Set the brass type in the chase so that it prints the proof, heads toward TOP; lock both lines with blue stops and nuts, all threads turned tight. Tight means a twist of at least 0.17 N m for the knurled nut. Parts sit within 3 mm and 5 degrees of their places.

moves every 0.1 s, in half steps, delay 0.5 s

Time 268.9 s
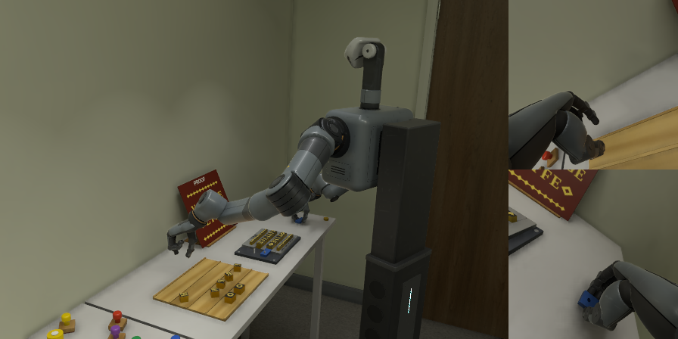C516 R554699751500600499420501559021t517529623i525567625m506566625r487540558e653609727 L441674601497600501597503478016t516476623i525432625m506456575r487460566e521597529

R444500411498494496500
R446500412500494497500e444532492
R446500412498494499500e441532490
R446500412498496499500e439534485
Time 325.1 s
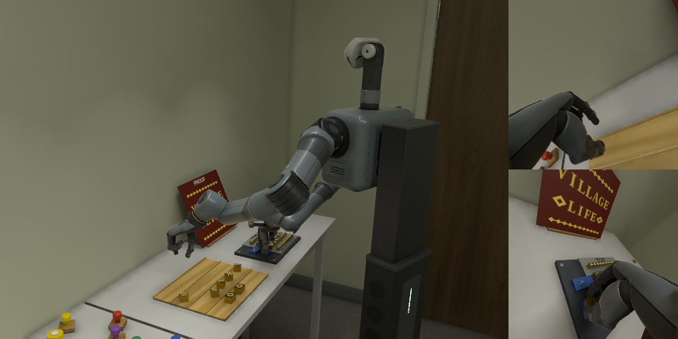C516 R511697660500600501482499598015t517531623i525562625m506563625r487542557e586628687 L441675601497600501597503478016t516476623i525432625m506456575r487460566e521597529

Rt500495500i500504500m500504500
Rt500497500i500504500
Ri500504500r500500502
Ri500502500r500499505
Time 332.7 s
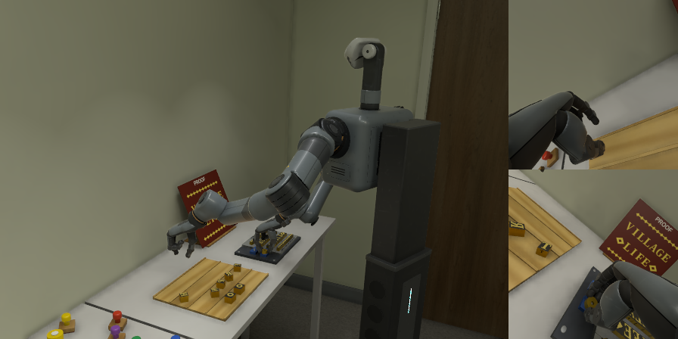C516 R511697660497600498408498539018t514528623i525561625m506565625r486543556e592615714 L441674601497600502597503478016t516476623i525432625m506456575r487460566e521597529

Ri500499500r500499505
Rr500499504
hold
hold
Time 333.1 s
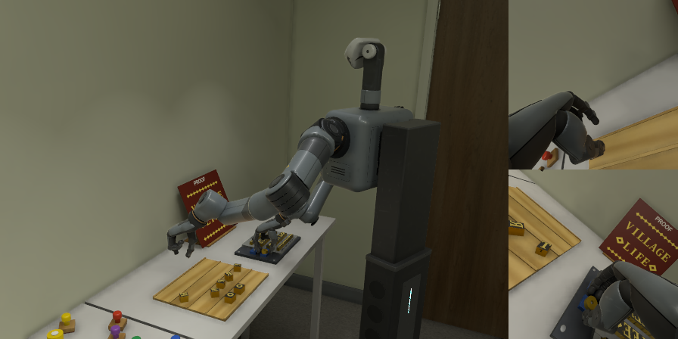C516 R512697660498600498408498540029t516524623i526570624m506569624r487542561e592615714 L441674601497600501597503478016t516476623i525432625m506456575r487460566e521597529

hold
hold
hold
R500484500e496488507
R500466506e497478516
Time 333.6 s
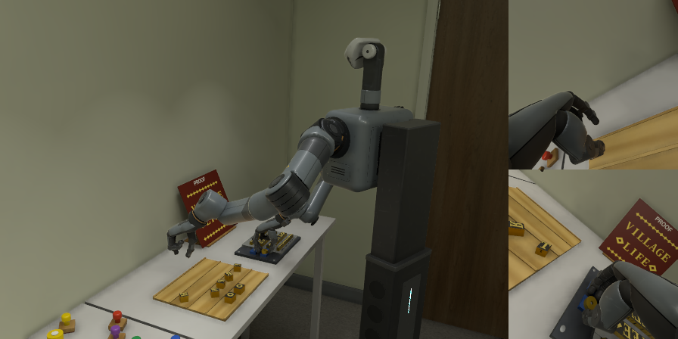C516 R512696660497600498408498539027t517525623i526569624m506569624r487540567e592615714 L441674601497600501597503478016t516476623i525432625m506456575r487460566e521597529

R508450528500496500500e512466536
R516448553498494499500t500497500i500502500m500502500e527454554
R522466579500490497500
R528488594501488498500m500502500
R532500602500488500500e561458551
R530502604500488500500e561454546
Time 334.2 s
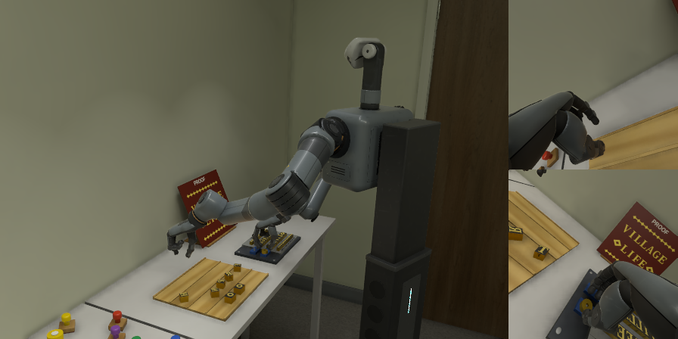C516 R512692661497600498408498539027t517525623i526569624m506569624r487540567e591613716 L441674601497600501597503478016t516476623i525432625m506456575r487460566e521597529

R529502603500488500500e560458537
R529502603498490499500e555458531
R530504604500490497500
R530504604501488498500
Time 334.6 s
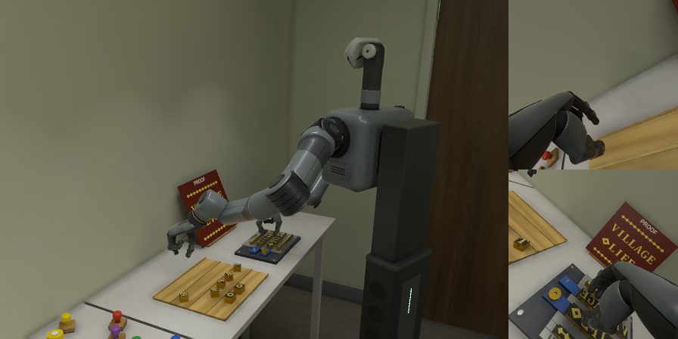C516 R517686678498600498405499532032t517522623i526571624m506571624r487540567e600604727 L441674601497600502597503478016t516476623i525432625m506456575r487460566e521597529

R530502604500488500500
R532502602500488500500
R530502601501490498500
R529502603501490498500
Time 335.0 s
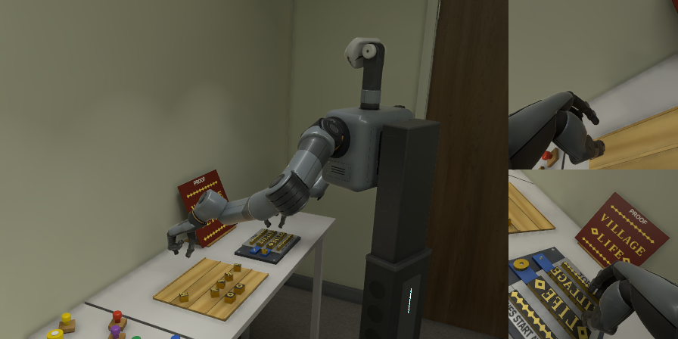C516 R523686701498600498403499524032t517522623i526571624m506571624r487540567e613594736 L441674601497600502597503478016t516476623i525432625m506456575r487460566e521597529

R529502603500488500500
R529502603500488500500
R530502604501488498500
R529500603501488498500
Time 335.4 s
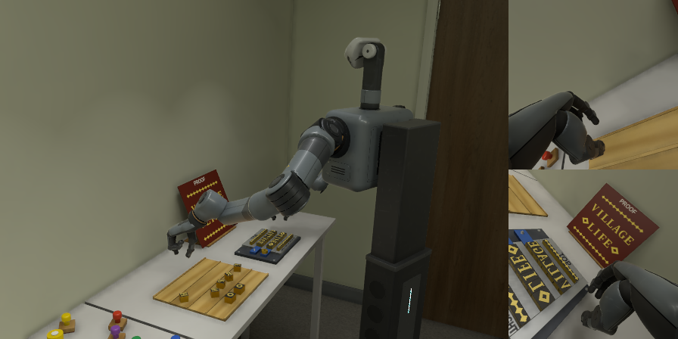C516 R530687723499600498401499515032t517522623i526571624m506571624r487540567e624587740 L441674601497600502597503478016t516476623i525432625m506456575r487460566e521597529

R530502601500490500500
R529502600500490500500e484508500
R527506593500490500500e481520497
R524512583501490498500e475530495
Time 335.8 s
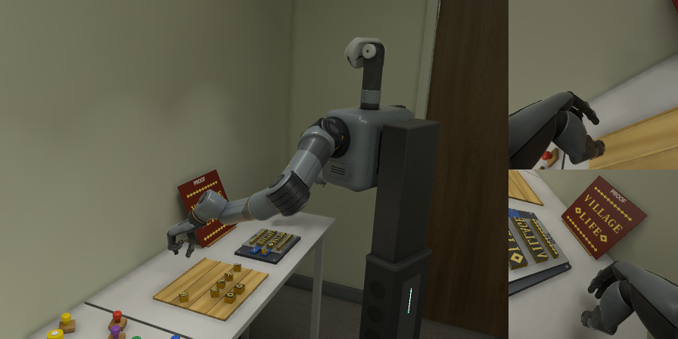C516 R536687745499600499400499506032t517522623i526571624m506571624r487540567e628582741 L441674601497600502597503478016t516476623i525432625m506456575r487460566e521597529

R518520557501492498500
R508522531
R502514510
R500504503500500500500
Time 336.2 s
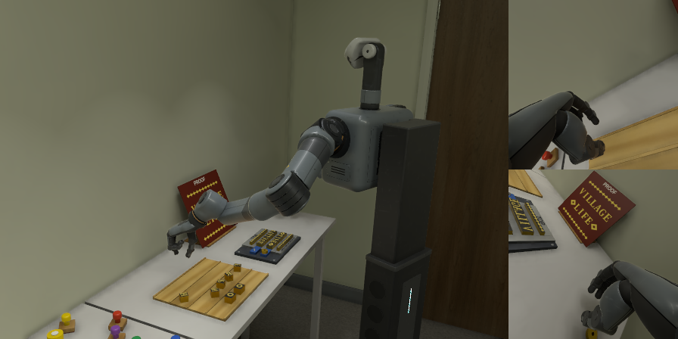C516 R542687767499600499400499498032t517522623i526571624m506571624r487540567e625580741 L441674601497600502597503478016t516476623i525432625m506456575r487460566e521597529

hold
hold
R501514498
R504528498
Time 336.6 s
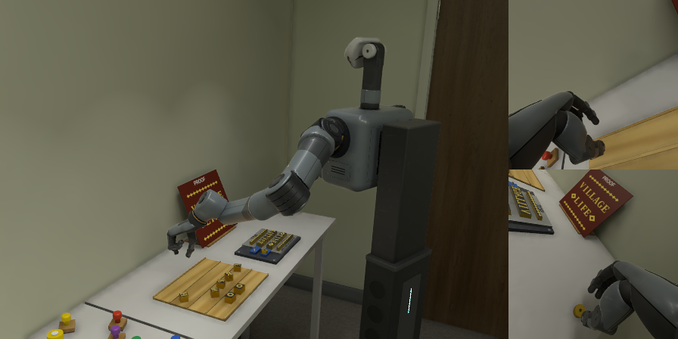C516 R545692778500600499400500493032t517522623i526571624m506571624r487540567e621587739 L441674601497600501597503478016t516476623i525432625m506456575r487460566e521597529

R503538497
R501538498
R503530497
R501518498
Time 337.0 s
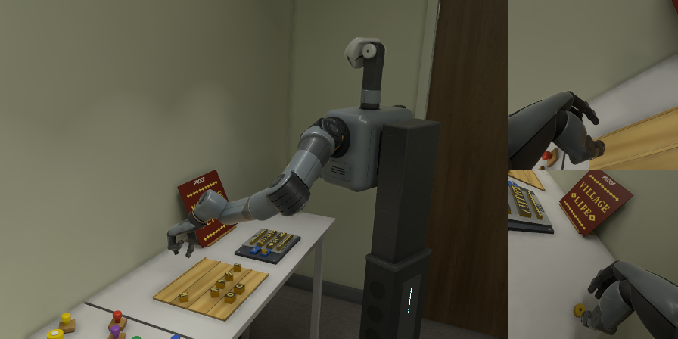C516 R545692778500600499400500493032t517522623i526571624m506571624r487540567e620588739 L441674601497600501597503478016t516476623i525432625m506456575r487460566e521597529

R500512500
R500512500
hold
R500502500
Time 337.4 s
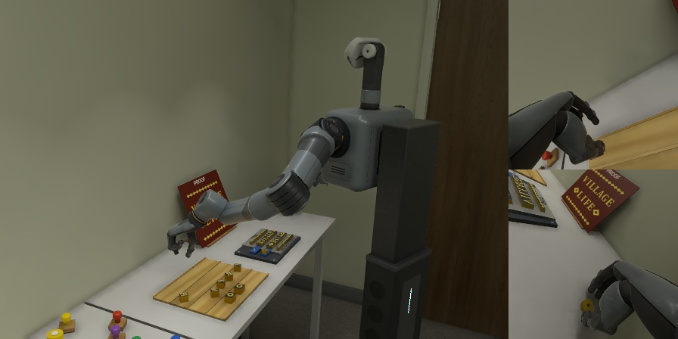C516 R546700777500600499400500493032t517522623i526571624m506571624r487540567e618594737 L441674601497600501597503478016t516476623i525432625m506456575r487460566e521597529

hold
hold
hold
Rt500503500i500499500m500498500
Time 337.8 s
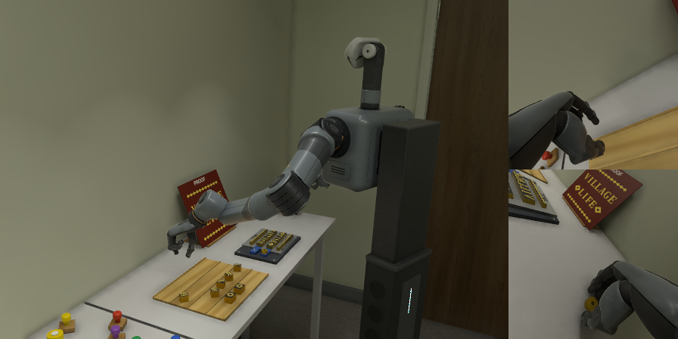C516 R546702777500600499400500493032t517522623i526571624m506571624r487540567e617598736 L441674601497600502597503478016t516476623i525432625m506456575r487460566e521597529

Rt500505500i500496500m500495500
hold
R502502501t500504500m500495500
Rt500504500i500496500m500495500
Ri500496500m500495500
Rt500504500m500495500
Rt500499500i500496500m500501500
R500502500i500496500m500501500
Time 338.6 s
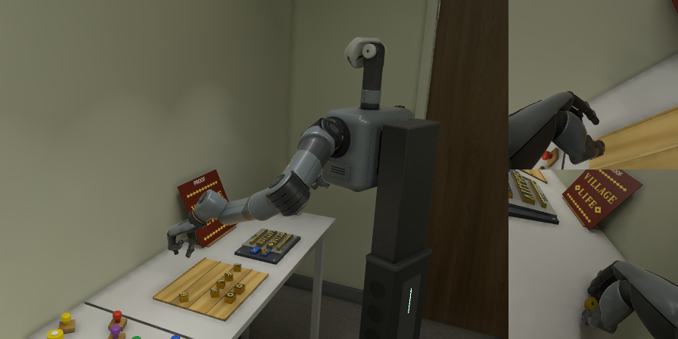C516 R546702777500600499400500493026t517525623i525568624m506567624r487540567e617598736 L441674601497600502597503478016t516476623i525432625m506456575r487460566e521597529

Ri500496500
Ri500496500
Ri500495500
Ri500497500
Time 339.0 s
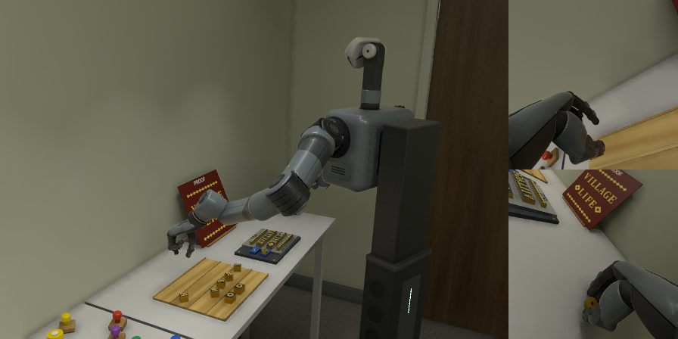C516 R546702777500600499400500493019t517527624i525564624m506562625r487540567e617598736 L441674601497600502597503478016t516476623i525432625m506456575r487460566e521597529

Rt501505499i500499499m500498499r500500499
Rt501510498i500498498m500496498r500500497
Rt501511498
Ri500496499m500496499r500500497
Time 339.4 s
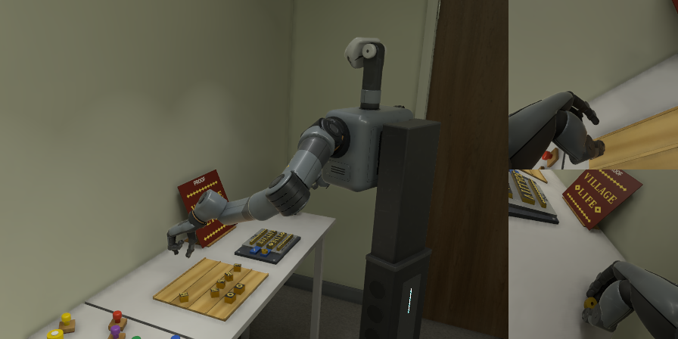C516 R546702777500600499400500493019t517526623i525560625m506563625r487540567e617598736 L441674601497600502597503478016t516476623i525432625m506456575r487460566e521597529

Rt500508498r500500497
Rr500500497
Rr500500497
hold
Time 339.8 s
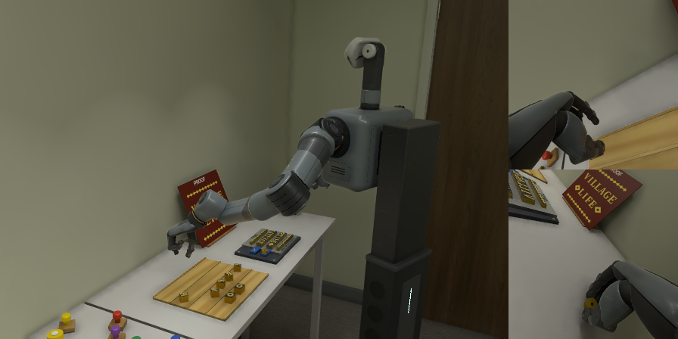C516 R546702777500600499400500493017t517527623i525559624m506562624r487540566e617598736 L441674601497600502597503478016t516476623i525432625m506456575r487460566e521597529

R500498500r500500497
R500486500
R498470499
R496444492500494500500r500501498
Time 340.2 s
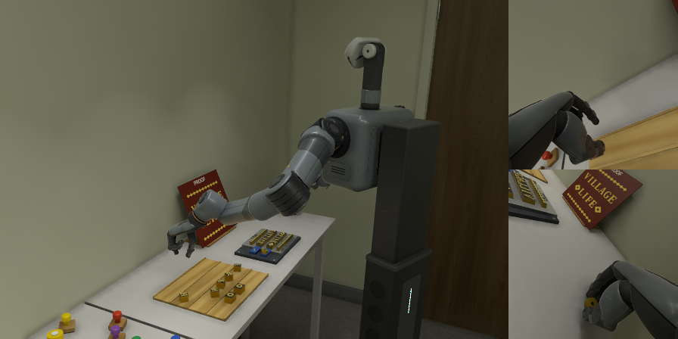C516 R546702777500600499400500493015t517529623i525559624m506562624r487540562e617598736 L441674601497600502597503478016t516476623i525432625m506456575r487460566e521597529

R492430478500488500500
R480442449500482500500
R467466418498476499500r500502499
R460486401498474499500
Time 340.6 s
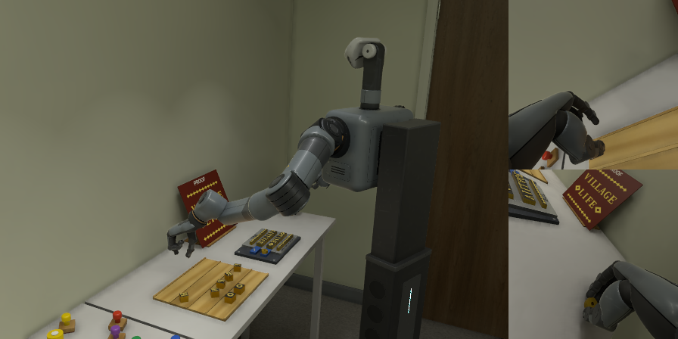C516 R546701777500600499400500493016t516529623i525559624m506562624r487540559e618597736 L441674601497600501597503478016t516476623i525432625m506456575r487460566e521597529

R460496398500474500500
R460500398500474500500
R458500397497474500500
R458500397497476500500
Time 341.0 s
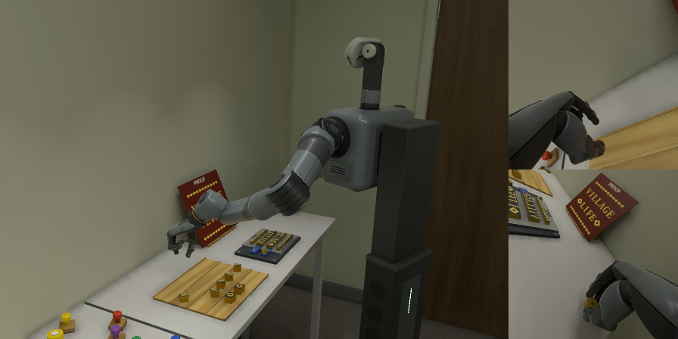C516 R544689772500600500401500485016t516529623i525559624m506562624r487541557e621584740 L441674601497600501597503478016t516476623i525432625m506456575r487460566e521597529

R460502396500476500500
R461500397500474500500
R461500397498474499500
R460500398500476500500
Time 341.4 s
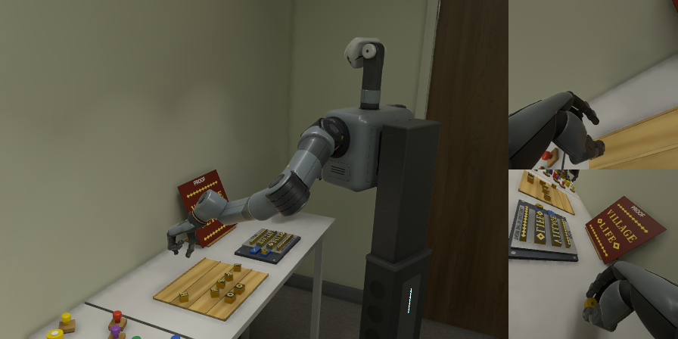C516 R535688750500600500406500467016t516529623i525559624m506562624r486543556e618580740 L441674601497600501597503478016t516476623i525432625m506456575r487460566e521597529

R458500397500476500500
R460500396500474500500
R460500398500474500500
R460500398500476500500
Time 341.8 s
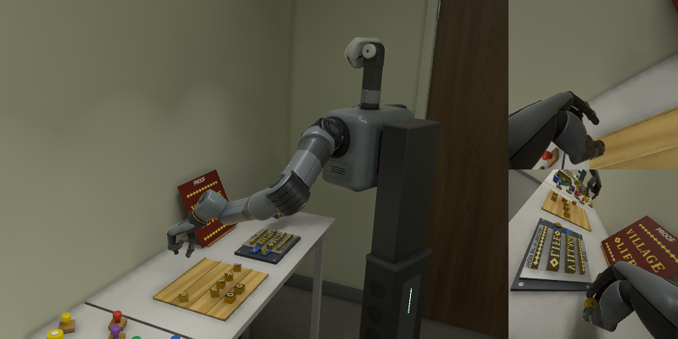C516 R527688728501600499414500449016t516529623i525559624m506562624r486543556e609579738 L441674601497600501597503478016t516476623i525432625m506456575r487460566e521597529

R460500398497476500500
R458500397497474500500
R460500398500474500500t502507499m500496498
R463506401500476500500
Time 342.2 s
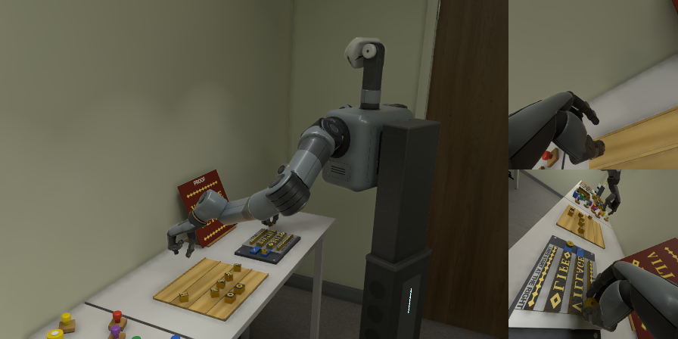C516 R518688705501600500425501434016t516529623i525559624m506562624r486543556e596579734 L441674601497600501597503478016t516476623i525432625m506456575r487460566e521597529

R467512412500480500500
R478520442500486500500
R489524473500492503500
R498518493499496502500
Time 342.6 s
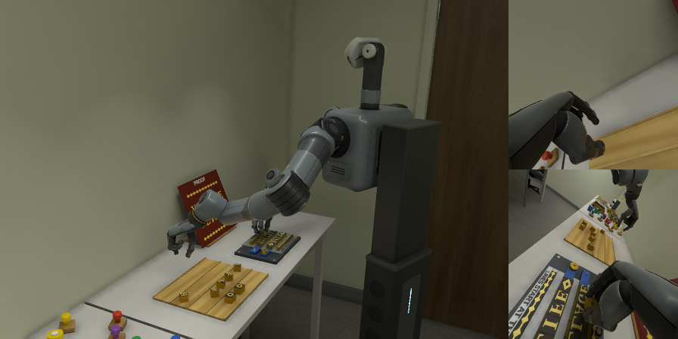C516 R509688683502600499439500421016t516529623i525559624m506562624r486543556e582581724 L441674601497600501597503478016t516476623i525432625m506456575r487460566e521597529

R501506498
hold
Rt500508498
hold
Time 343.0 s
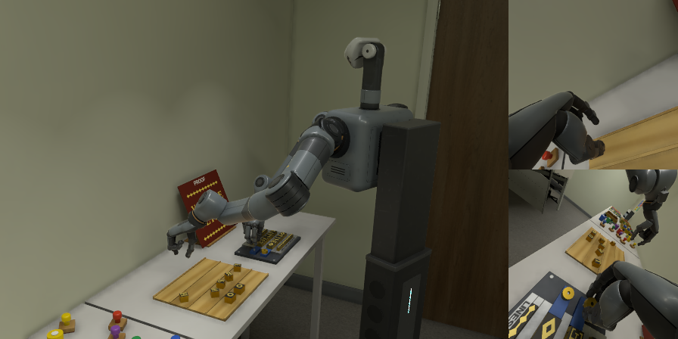C516 R503691665503600500451501413016t517528624i525559624m506561624r486543556e572585712 L441675601497600502597503478016t516476623i525432625m506456575r487460566e521597529

R500504500
R500508500
R501510498
R500508500
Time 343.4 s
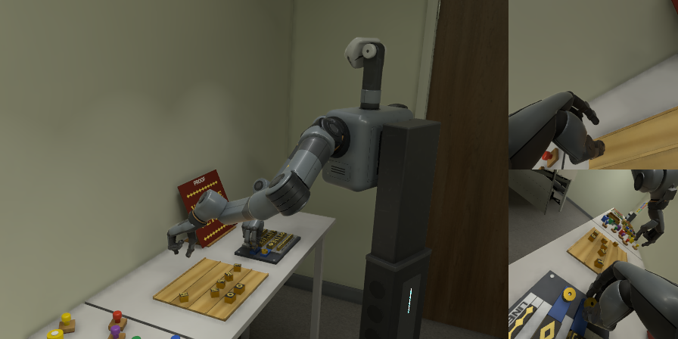C516 R502693664502600499453500412016t517528624i525559624m506561624r486543556e571588711 L441674602497600501597503478016t516476623i525432625m506456575r487460566e521597529

R500508500
R500500500
hold
R500500500
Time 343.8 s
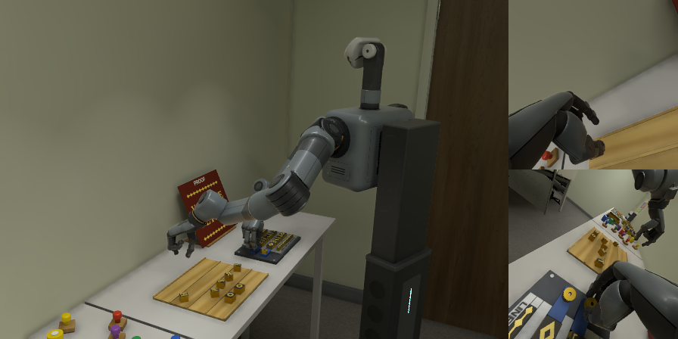C516 R502694664502600499453500412016t517528623i525559624m506561624r486543556e571588710 L441674601497600501597503478016t516476623i525432625m506456575r487460566e521597529

hold
hold
hold
hold
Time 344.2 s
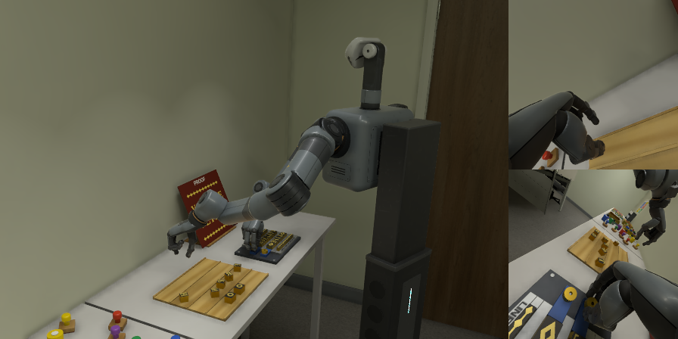C516 R502695664502600499453500412015t517528623i525559624m506561624r486543556e571589710 L441674601497600502597503478016t516476623i525432625m506456575r487460566e521597529

R499502502502500501500
hold
R499502502
R498504499
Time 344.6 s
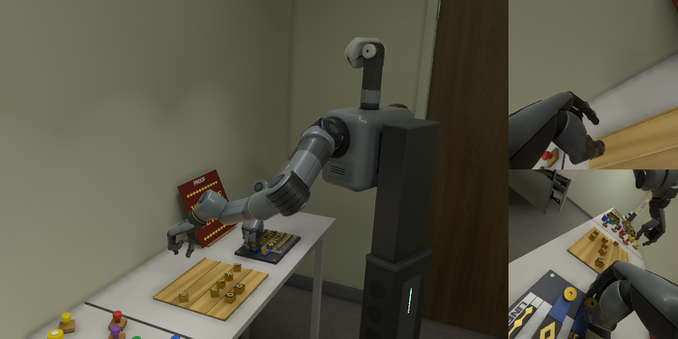C516 R502695664502600499453500412015t517529623i525559624m506561624r486543556e571589710 L441674601497600502597503478016t516476623i525432625m506456575r487460566e521597529

R500502497
R503502497
R504502498
R504502501
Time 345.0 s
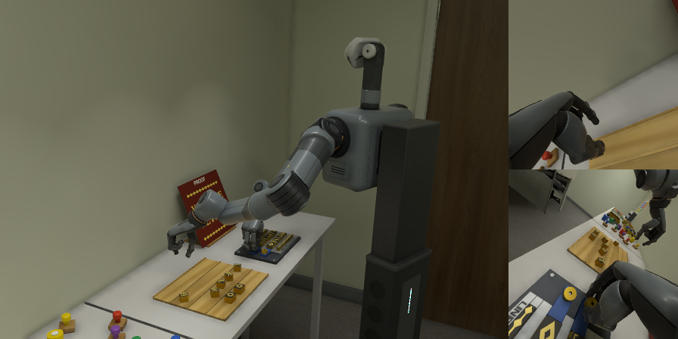C516 R502695664501600500453501412015t517529623i525559624m506561624r486543556e571589710 L441674601497600502597503478016t516476623i525432625m506456575r487460566e521597529

R505502504
R503502505
R499502504t499507498
R496502502
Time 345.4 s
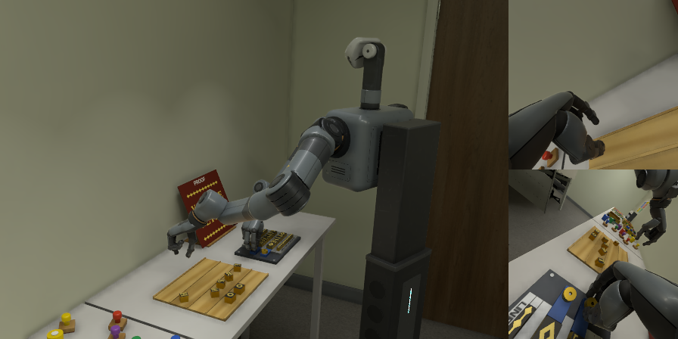C516 R502695664501600500453501412015t517528623i525559624m506561624r486543556e571589710 L441674601497600501597503478016t516476623i525432625m506456575r487460566e521597529

R496500499
R494500498
R495502496
R497502495
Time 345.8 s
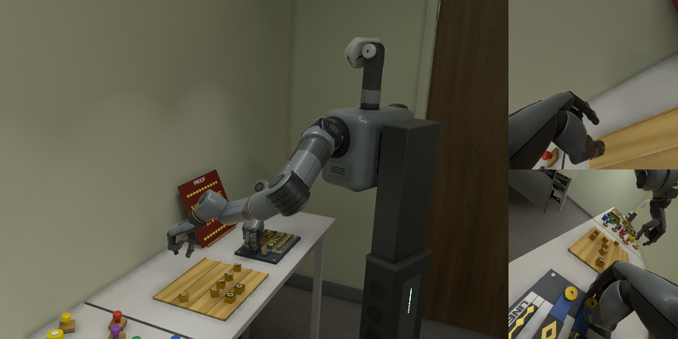C516 R503695664501600500453501412015t517529623i525559624m506562624r486543556e572589711 L441674601497600502597503478016t516476623i525432625m506456575r487460566e521597529

R498502496
R500502500t501510498i500498499m500499500
hold
hold
